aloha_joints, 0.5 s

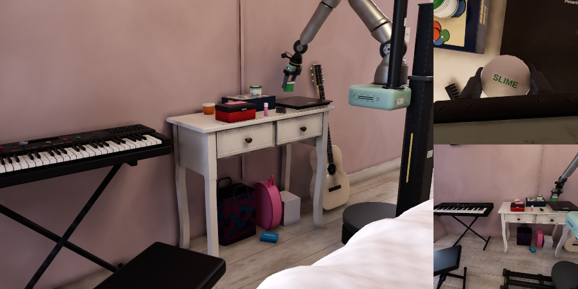R joints -12 33 7 114 -23 14 25, 559 159 889, 33 8 -94, 22 -97 0, 66. Torso joints 532. Base. Camera -1004 1714 1132, 80 -54 -26, -57 -82 -3
[-0.208, 0.582, 0.123, 1.987, -0.393, 0.246, 0.441, 0.60, 0.532, 0.000, 0.000, 0.000]

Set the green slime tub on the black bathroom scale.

[-0.007, 0.679, 0.116, 1.919, -0.377, 0.211, 0.349, 0.44, 0.532, 0.000, 0.000, 0.000]
